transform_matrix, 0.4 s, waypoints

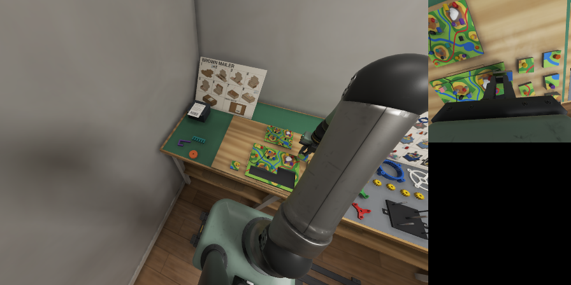R 488 -115 95, 1 0 -100, -18 -98 0, 15. Base. Camera -2 175 724, 51 20 -84, 37 -93 0
matrix: 0.983 -0.183 0.006 0.488 -0.183 -0.983 0.003 -0.115 0.005 -0.004 -1.000 0.095; gripper: 0.015
base: 0.000 0.000 0.000

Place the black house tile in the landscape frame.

matrix: 0.517 -0.856 -0.001 0.427 -0.856 -0.517 -0.003 -0.080 0.002 0.002 -1.000 0.094; gripper: 0.000
